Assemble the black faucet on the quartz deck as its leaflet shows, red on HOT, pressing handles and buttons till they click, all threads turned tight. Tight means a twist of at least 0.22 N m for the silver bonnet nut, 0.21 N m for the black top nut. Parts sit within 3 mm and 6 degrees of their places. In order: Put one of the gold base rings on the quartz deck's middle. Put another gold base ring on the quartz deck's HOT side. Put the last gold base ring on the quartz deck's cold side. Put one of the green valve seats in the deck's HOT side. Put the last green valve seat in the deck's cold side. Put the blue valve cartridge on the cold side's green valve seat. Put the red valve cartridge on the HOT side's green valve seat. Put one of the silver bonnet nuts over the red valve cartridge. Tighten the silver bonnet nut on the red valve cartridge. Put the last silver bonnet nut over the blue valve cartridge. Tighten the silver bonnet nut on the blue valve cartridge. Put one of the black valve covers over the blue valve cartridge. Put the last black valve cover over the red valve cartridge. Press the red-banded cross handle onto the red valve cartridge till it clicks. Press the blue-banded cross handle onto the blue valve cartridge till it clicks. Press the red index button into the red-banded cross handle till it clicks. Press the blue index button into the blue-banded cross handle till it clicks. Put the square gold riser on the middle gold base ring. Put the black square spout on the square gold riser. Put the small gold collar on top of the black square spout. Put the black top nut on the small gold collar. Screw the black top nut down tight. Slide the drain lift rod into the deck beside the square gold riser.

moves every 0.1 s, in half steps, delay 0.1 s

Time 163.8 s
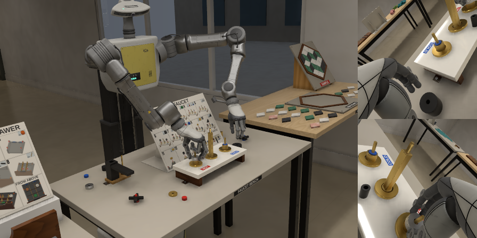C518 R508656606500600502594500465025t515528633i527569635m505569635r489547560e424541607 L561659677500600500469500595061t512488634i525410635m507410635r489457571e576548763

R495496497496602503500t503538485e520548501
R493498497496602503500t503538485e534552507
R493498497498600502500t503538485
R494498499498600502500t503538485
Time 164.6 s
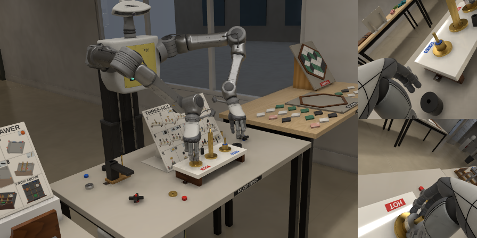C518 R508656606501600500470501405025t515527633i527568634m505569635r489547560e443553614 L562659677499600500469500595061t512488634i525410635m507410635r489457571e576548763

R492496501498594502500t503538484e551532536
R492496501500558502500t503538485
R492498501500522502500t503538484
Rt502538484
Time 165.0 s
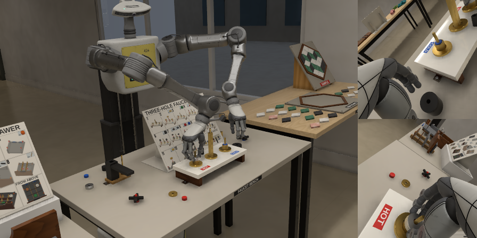C518 R507656606500600500420501440025t515527633i527568634m505568635r489547560e451559620 L562659677499600500469500595061t512488634i525410635m507410635r489457571e576548763

Rt502538484
Rt501530490i497487496m501487494
Rt500510498i499495499m500495498
Rt500499500i500501500m499500500
Rm499501500
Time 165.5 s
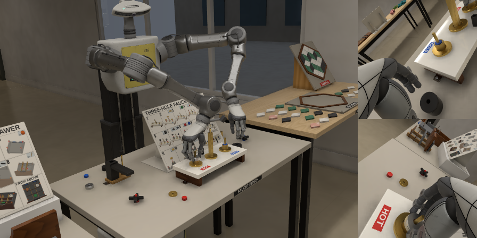C518 R507656606500600500419500442026t515526634i527569635m506569635r489547560e452559620 L562659677499600500469500595061t512488634i525410635m507410635r489457571e576548763

Ri500501500
R496498501t500501500i500501500m500502500
Rt500499499i500503500m500503500
Rt499497499i500507500m500508500r500498503
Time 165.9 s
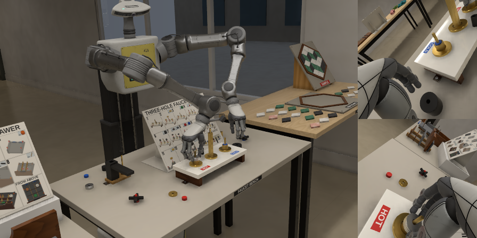C518 R507656606500600500419500442031t514523634i527571635m505570635r489547560e452559620 L562659677500600500469500595061t512488634i525410635m507410635r489457571e576548763

Rt499496500i499508500m501508500r500497507
Rt500498500r500497507
R498498500500492500500t500501501m502503500r500499506
R498498498500458500500m501501500r500500505
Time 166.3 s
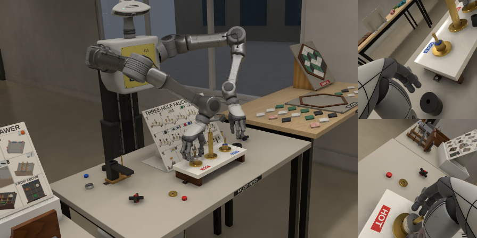C518 R507656606500600500419500441042t514520633i526579635m506578635r489544567e452559620 L562659677500600500469500595061t512488634i525410635m507410635r489457571e576548763

R498498498500420498500
R498498500500404498500r500500502e459466472
R496498501500400500500i499500501
R498498500500398500500
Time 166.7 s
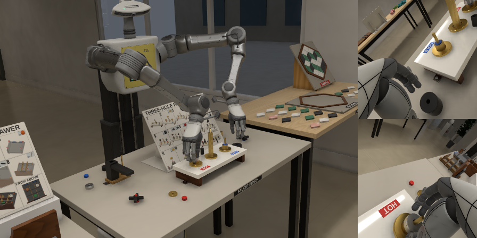C518 R507656605500600500465499406041t514522634i526579635m507579635r489544571e446554616 L561659677500600500469500595061t512488634i525410635m507410635r489457571e576548763

R500498500502398498500e438478468
R498498502502400498500
R498498502502400498500e428488469
R496498503502398498500
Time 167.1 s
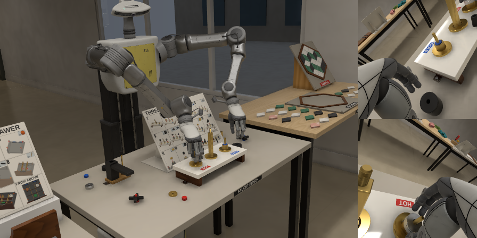C518 R508656606499600499539500408041t514522634i525579636m507579635r489544571e433549610 L562659677500600500469500595061t512488634i525410635m507410635r489457571e576548763

R496496503502398498500e429496475
R496498503502400498500
R498498500502400500500
R498500500504398499500
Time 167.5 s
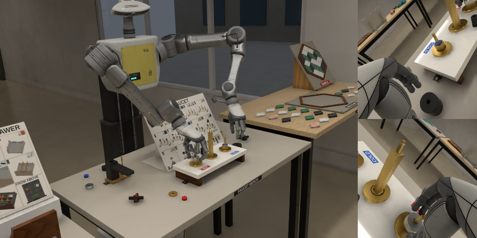C518 R508656606499600499592500460041t514522634i525579636m507579635r489544571e420547605 L561658677500600500469500595061t512488634i525410635m507410635r489457571e576548763

R498498502504400499500
R496498503504400497500
R496496503502400500500e534534507
R496496501502398500500
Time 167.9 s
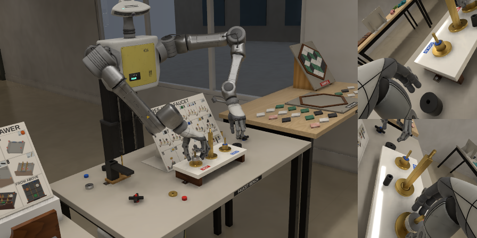C518 R508656606500600499594500534041t514522634i525579636m507579635r489544571e418549604 L561659677500600500469500595061t512488634i525410635m507410635r489457571e576548763

R496498501502400502500
R498498502502400502500
R499498504500400502500e583572535
R496498503500398502500
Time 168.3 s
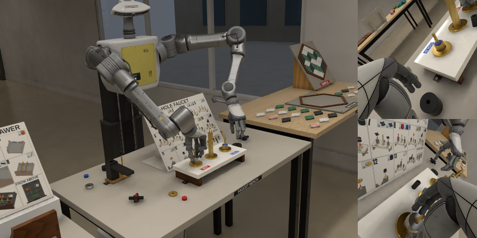C518 R507656606501600499545500589041t514522634i525579636m507579635r489544571e429557608 L561659677500600500469500595061t512488634i525410635m507410635r489457571e576548763

R494498501500400502500
R496496503500400502500e599572571
R497496505499406504500
R497498507499442504500
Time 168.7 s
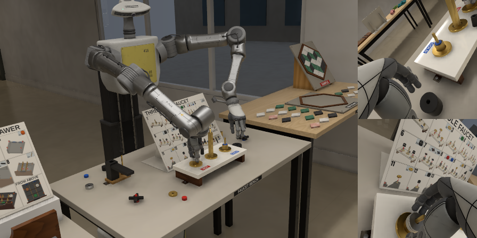C518 R507656606502600500472500596041t514522634i525579636m507579635r489544571e446570617 L562659677500600500469500595061t512488634i525410635m507410635r489457571e576548763

R497496507498480502500
hold
hold
hold
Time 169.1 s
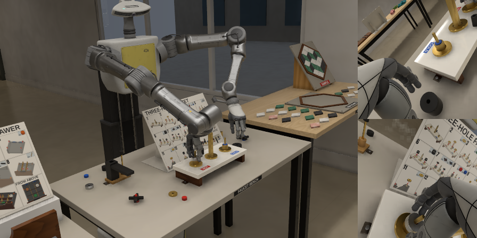C518 R507656606500600500456500590041t514522634i525579636m507579635r489544571e453574623 L562659677500600500469500595061t512488634i525410635m507410635r489457571e576548763

hold
Rt501504500i500495500m500497500
Rt501505500i500494500m500495500
Rt501505500i500494500
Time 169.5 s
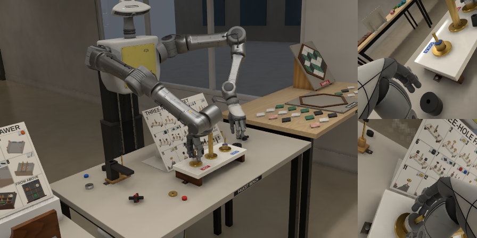C518 R507656606500600500456500590037t514524634i525577636m507578635r489544571e453574623 L562659677500600500469500595061t512488634i525410635m507410635r489457571e576548763

Rt500499500i500494500m500495500
Rt500499500i500494500m500495500
Ri500493500
Ri500499499m500495500
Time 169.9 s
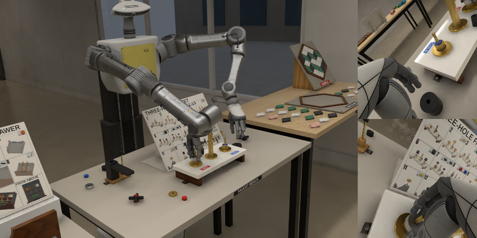C518 R507656607500600500456500590031t514524634i525571636m507572635r489544571e453574623 L562659677500600500469500595061t512488634i525410635m507410635r489457571e576548763

Rt501516497i499491497m500494498r500500499
Rt503532490i498484494m500487494r500500497
Rt505542483i497477492m499481491
R494498501500522500500t503534488i497481493m499485493r500500497
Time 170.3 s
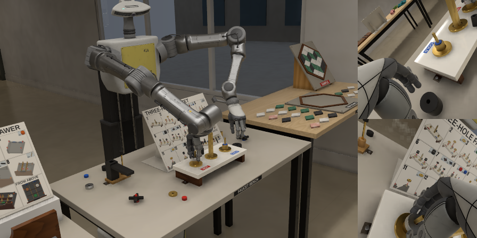C518 R507656606500600500456500590027t515527634i526569636m507570635r489544569e453574623 L562659677500600500469500595061t512488634i525410635m507410635r489457571e576548763

R494498503500562500500t502528491i497484494m499487494r500500497
R494498503500590500500t503530490i497483494m500486494r500500497
R496498501500600498500t503534487i497482493m500484493r500500497
R498498500500602498500t504538485i496480493m499483492r500501497
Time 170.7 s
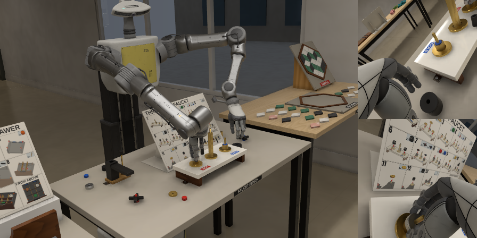C518 R507656607499600499503501600026t515527634i527568635m507570635r489544565e444570616 L562659677500600500469500595061t512488634i525410635m507410635r489457571e576548763

R498498500502602498500t504540483i496479492m499481491r500501497
R498498498501600496500t504539483r500501497
R498498498499600496500t504539484
R496498501500602498500t504539484r500501498
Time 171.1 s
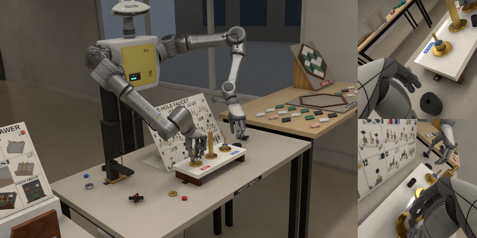C518 R508656606499600499571501570025t515528634i528568635m507570635r489545562e424562606 L561659677500600500469500595061t512488634i525410635m507410635r489457571e576548763

R496498501500600498500t504538484
R498498500500600498500t504539484r499501499
R498498500500600498500t504539484
R498496500500602498500t504539484e552436522
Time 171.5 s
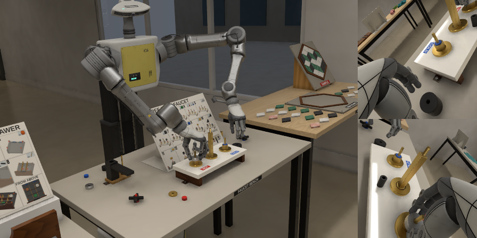C518 R508656606499600501600501502025t515528634i528568635m507570635r489546560e416550604 L561659677500600500469500595061t512488634i525410635m507410635r489457571e576548763

R500496500498600498500t504539484e554466522
R498496498496600501500t505539484e538504512
R498496498496600501500t505539484m498483492e523540502
R496498499498600502500t505539484e534554507
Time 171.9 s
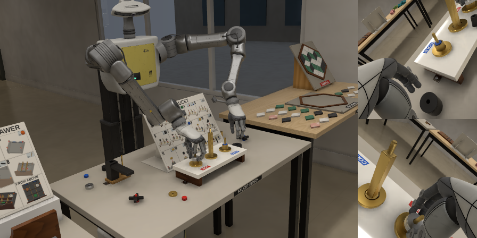C518 R508656606501600501574500433025t515527634i528568635m507569634r488546560e424543607 L561658677500600500469500595061t512488634i525410635m507410635r489457571e576548763

R494498499498602502500t505540483m499483492
R494498499498602502500t505539483i494479491
R496498499498600502500t505539483e572526533
R496498499498600502500t505540483
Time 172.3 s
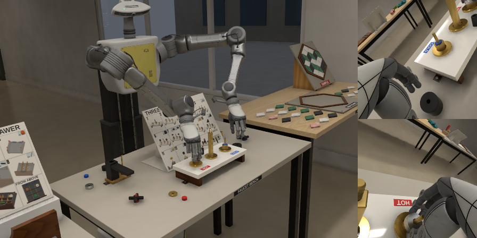C518 R507656606501600501507501400025t515527634i527568635m506568634r488546560e433552609 L562659677500600500469500595061t512488634i525410635m507410635r489457571e576548763

R494498499498600502500t505540483m500485493e569528537
R494498499498602502500t505540483
R494498501498602502500t505541483
R494498501498578502500t505541483e544522533
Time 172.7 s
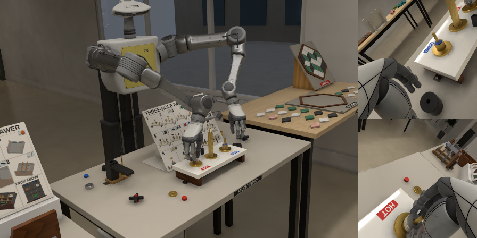C518 R507656606501600500437501423025t515527634i526568635m507568634r488546560e446558616 L562659677500600500469500595061t512488634i525410635m507410635r489457571e576548763

R494498501500538502500t505541483
R494498501500510500500t505541483i497479492
Rt505541483
Rt505541483i496479492
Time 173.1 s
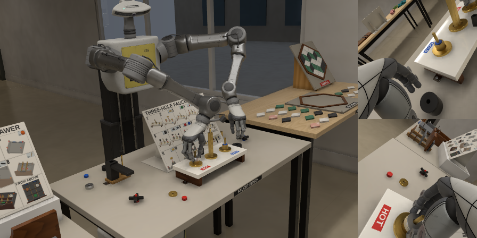C518 R507656606500600500419500442025t515527634i527568635m507568634r488546560e451560620 L562659677500600500469500595061t512488634i525410635m507410635r489457571e576548763

R496498499t502522494i497489497m499492497
Rt500499500i499500500m499500500
Ri500501500m500501500
hold
R496498501t500501500i500501500m501501500
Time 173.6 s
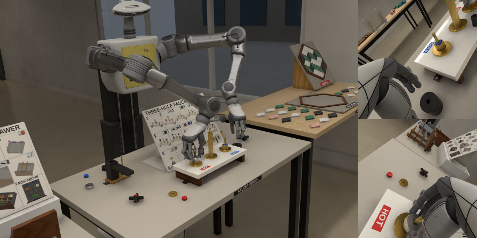C518 R507656606500600500419500442029t514524634i527569636m506569634r488546560e451560620 L562659677500600500469500595061t512488634i525410635m507410635r489457571e576548763

Rt500501500i500501500m500502500
Rt500498499i500505500m500505500r500500501
Rt499496500i499509500m500509501r500498505
Rt500497500m500507501r501497507
